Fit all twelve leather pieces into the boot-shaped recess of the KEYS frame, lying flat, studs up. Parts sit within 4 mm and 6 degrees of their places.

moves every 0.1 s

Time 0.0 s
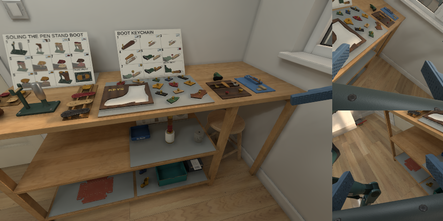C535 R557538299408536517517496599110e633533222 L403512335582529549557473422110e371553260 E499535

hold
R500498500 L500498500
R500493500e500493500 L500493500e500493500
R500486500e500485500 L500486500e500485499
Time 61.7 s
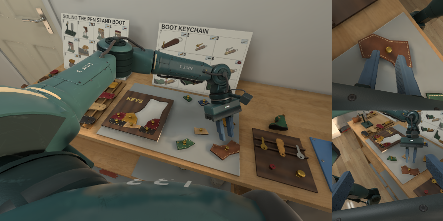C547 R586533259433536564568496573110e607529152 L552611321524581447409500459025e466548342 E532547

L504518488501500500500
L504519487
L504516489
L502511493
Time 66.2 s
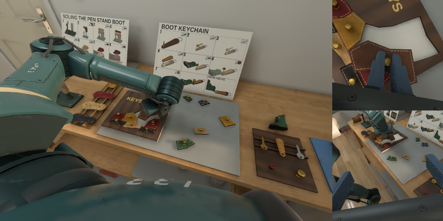C547 R586533259433536564568496573110e607530152 L483608352467583546580499560010e429548339 E532547

L488510505500485500500
L493511503500491500500
L497507501500495500500
hold
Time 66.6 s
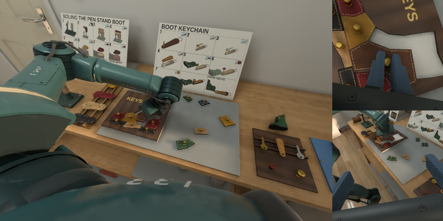C547 R586533259433536564568496573110e607530152 L480612353460583540570499572010e429550338 E532547

hold
hold
hold
L500504500
L500509499
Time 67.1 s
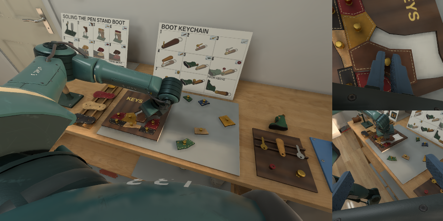C547 R586533259433536564568496573110e607530152 L480614353460583539569500572010e429550338 E532547

L500510499500501501500
L501508500
L501507500
L500506500
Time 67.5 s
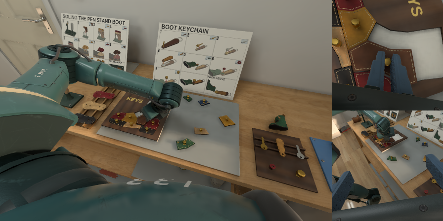C547 R586533259433536564568496573110e607530152 L480617353459582539570500572010e430552338 E532547

L500504499
L501503498
Le502498501
hold
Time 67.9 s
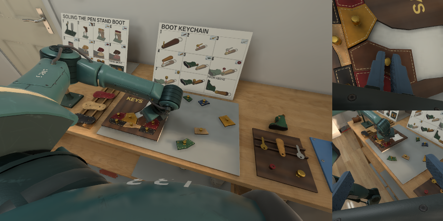C547 R586533259433536564568496573110e607530152 L480618353459582540570500572010e430552339 E532547

L500500500
hold
hold
L500500500501500500515
hold
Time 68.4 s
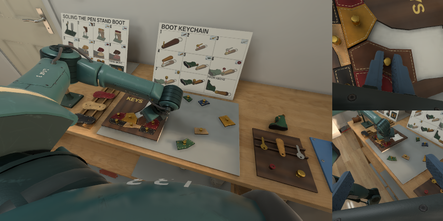C547 R586533259433536564568496573110e607530152 L480618353459582540570499572018e431552339 E532547

hold
hold
L500499500
L500491500
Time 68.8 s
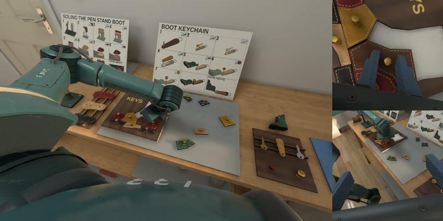C547 R586533259433536564568496573110e607530152 L480618353459582540570500572025e431552339 E532547

L501483499499501500500
L505478494499505500500
L511476489500509500500
L516482484500513500500
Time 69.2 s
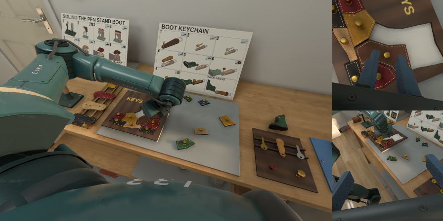C547 R586533259433536564568496573110e607530152 L484608349464582544577500564025e430549339 E532547

L519490480500515500500
L520496479500516500500
L521499478500517499500e517493505
L521501478499518499500e519488505
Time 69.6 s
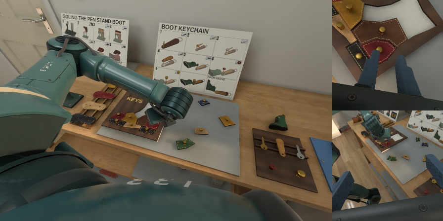C547 R586533259433536564568496573110e607530152 L493607340477582551590499543025e437548341 E532547

L521501479499517500500e521493504
L520501478499517500500
L520501478500517500500
L521501478500517500500e525493503
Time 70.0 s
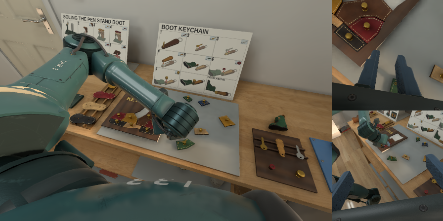C547 R586534259433536564568496573110e607529152 L502607330491583555598499517025e445547343 E532547

L521501478499517500500e526489502
L521501478499517499500e523495500
L521502479499517499500e521500499
L519504482499515500500
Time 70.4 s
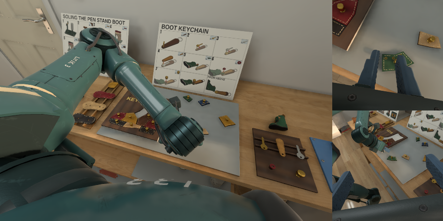C547 R586533259433536564568496573110e607530152 L511608321506583555600499492025e456544343 E532547

L517506485500512500500
L512508491500509500500
L508509497500506500500
L503506500
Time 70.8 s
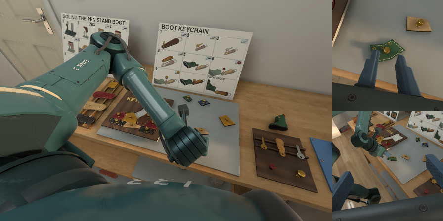C547 R586533259433536564568496573110e607530152 L516611317512583554598499480025e461546343 E532547

L501502500
hold
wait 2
L501509506
L501518512
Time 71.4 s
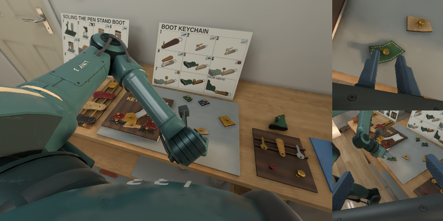C547 R586533259433536564568496573110e607530153 L516614319512583554598499480025e461546343 E532547

L501520512
L501517511
L501511507
L501506503
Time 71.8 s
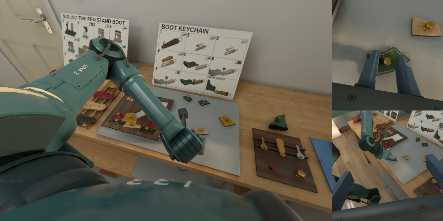C547 R586533259433536564568496573110e607530152 L516620323512583554598499480025e458549343 E532547

hold
L500501501
L500500501500500500475
L500500500
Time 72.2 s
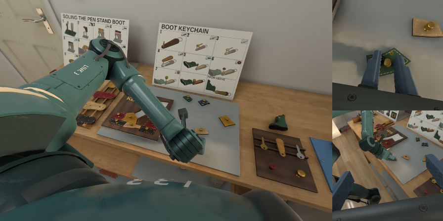C547 R586533259433536564568496573110e607530152 L516621323512583554598499480015e458550343 E532547

Le501496501
hold
hold
hold
hold
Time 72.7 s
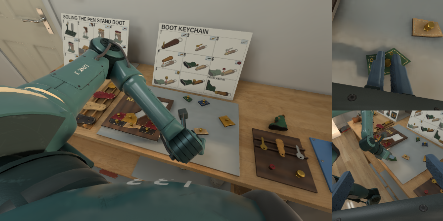C547 R586534259433536564568496573110e607530152 L517621323512583554598499480010e459549343 E532547

L500491500
L499482500
L495475504500498500500
L489472510500497500500
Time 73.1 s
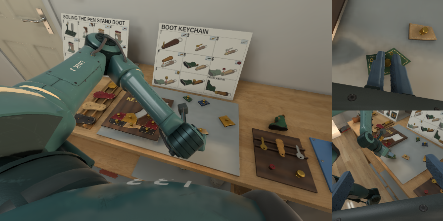C547 R586534259433536564568496573110e607530152 L516614324512583554598499481010e456546343 E532547

L477477520499494500500e467481500
L467486528500490500500e454485499
L463494532500489500500e451491494
L461498533500489500500e450494490
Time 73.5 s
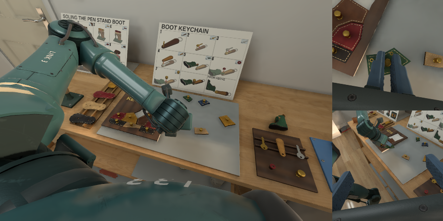C547 R586533259433536564568496573110e607530152 L503607335505584555600499493010e438539342 E532547

L461500533500490500500e451495486
L461500533500490500500e453497483
L461500533500489500500e459500481
L463502532500489500500e465500482
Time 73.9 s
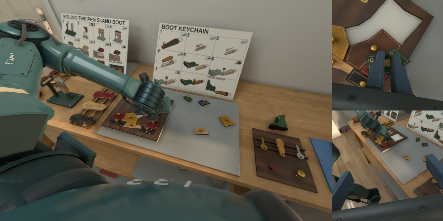C547 R586533259433536565568496573110e607530152 L485607350496584555600498509010e417537334 E532547

L467505528500491500500
L473508522500493500500
L483512514500495501500
L492512507501497501500
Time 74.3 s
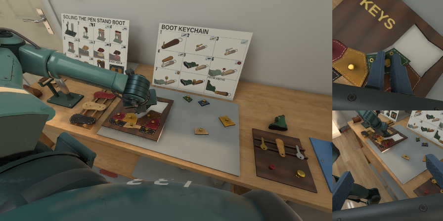C547 R586534259433536565568496573110e607530152 L474611359490584553598499521010e409539329 E532547

L498507503
hold
L500500499
hold
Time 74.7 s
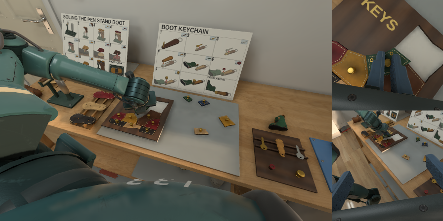C547 R586534259433536564568496573110e607530152 L473613360489583554598499522010e409540329 E532547

hold
hold
L500505500
L500509501
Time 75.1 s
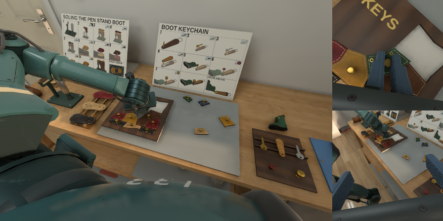C547 R586534259433536564568496573110e607530152 L473614360489583554598499522010e409540329 E532547

L500510501
L500508500
L500506500
L500505500
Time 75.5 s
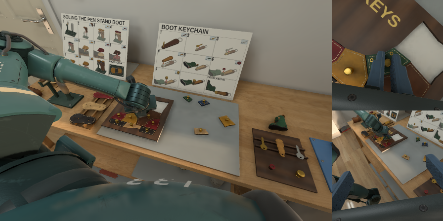C547 R586534259433536564568496573110e607530152 L473618360489583554598499522010e410541330 E532547

L500504499
L500503499
L500502499
hold
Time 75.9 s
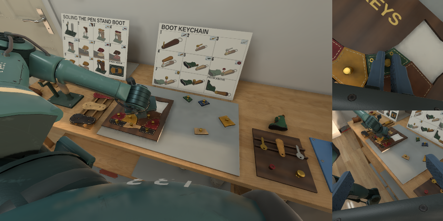C547 R586534259433536564568496573110e607530152 L473619360489583554598499522010e410542330 E532547

hold
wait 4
L500500500499500500515
hold
hold
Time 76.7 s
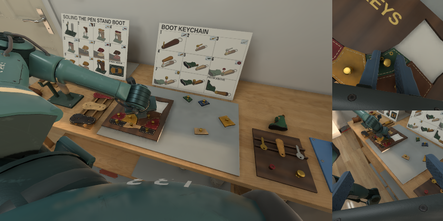C547 R586534259433536564568496573110e607530152 L473619360489584553598499522025e410542330 E532547

hold
L500495500
L500487500
L505479502500499500500
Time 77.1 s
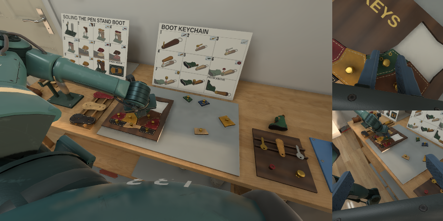C547 R586534259433536564568496573110e607530152 L473615360489584553598499522025e410541330 E532547

Re500501500 L514474505500497500500e512489508
L526477509500494500500
L539485513500492500500
L547493515500491500500
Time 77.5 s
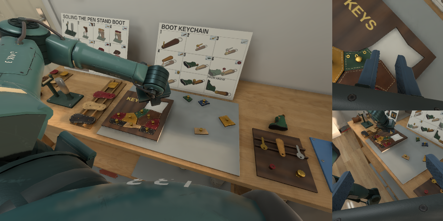C547 R586533259433536565568496573110e607529152 L487606365484584552595499531025e421537336 E532547

L549498516500491500500
L549500516500491500500e558501515
Re500499500 L548500516500490500500e557500508
L548501516500490499500
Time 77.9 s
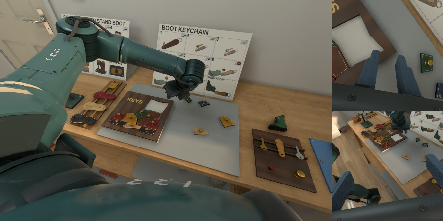C547 R586534259433536564568496573110e607529152 L508607372476584548589500545025e447537343 E532547

L548501516500491499500
L544502516501492500500
L537505515501493500500
L526509513500495499500
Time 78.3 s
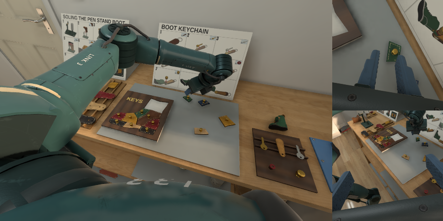C547 R586534259433536564568496573110e607529152 L526608379470584545583500556025e469541342 E532547

L513511510
L505510507501499500500
hold
L500501501
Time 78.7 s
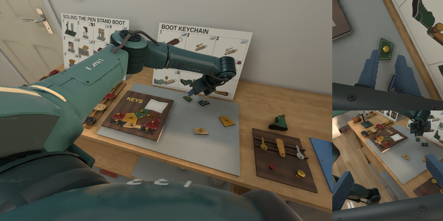C547 R586534259433536564568496573110e607529152 L529611381469584545582500558025e475544340 E532547

hold
hold
hold
hold
L496510505
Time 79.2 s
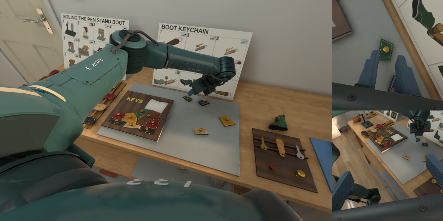C547 R586534259433536564568496573110e607529152 L528611381469584545582499558025e475544340 E532547

L492519509
L491521510
L494517509500501500500
L496512505
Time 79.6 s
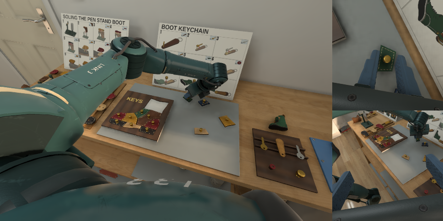C547 R586534259433536564568496573110e607529152 L525620385469584545582500557025e474548340 E532547

L498506503
L499503501
L500501500
hold
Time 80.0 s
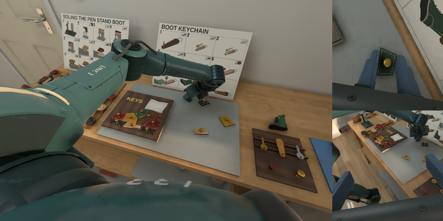C547 R586534259433536564568496573110e607529152 L525622386469584545582499557025e474549340 E532547

L500500500500500500475
hold
hold
hold
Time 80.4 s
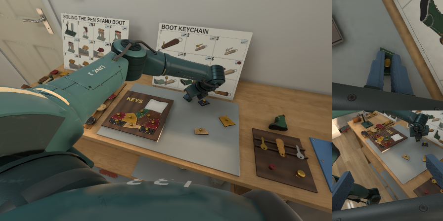C547 R586534259433536564568496573110e607529152 L525621386469584545582499557011e474549340 E532547

hold
hold
L500491500
L500482500500501500500
L498476499500507500500
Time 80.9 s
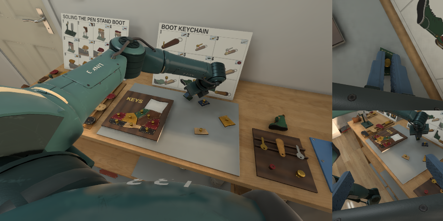C547 R586534259433536564568496573110e607529152 L525618386470584545583499556010e473547341 E532547

L494476498500514500500
L491481498500521500500
L489487497500527501500
L489492496500529501500e459487504
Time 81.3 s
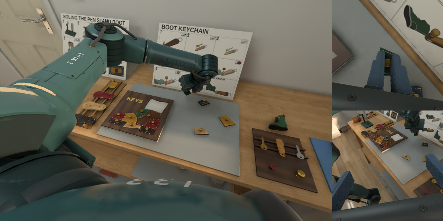C547 R586534259433536564568496573110e607529152 L522610385482584552594499534010e459540343 E532547

L489495496500529500500e458488500
L489497496500529500500e459493498
L489498495500529500500e460496496
Re500499500 L489498495500529500500e461496493
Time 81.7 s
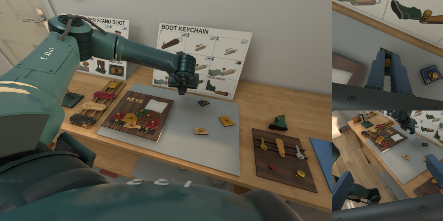C547 R586534259433536564568496573110e607529152 L516608382509583555599500484010e440537342 E532547

L489500495499529500500e461496491
L488501495499529500500e465500490
L489499495500529500500e468497489
L488500494500530500500
